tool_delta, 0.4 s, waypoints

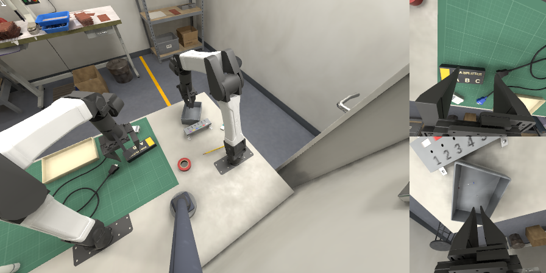R -79 556 550, -3 100 9, -93 0 -36, 12. L -309 521 244, 0 100 -6, -82 -4 -58, 75. Camera 632, 0 84 54, 100 0 0

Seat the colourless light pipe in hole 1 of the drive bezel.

R499500521499499499500 L500500500
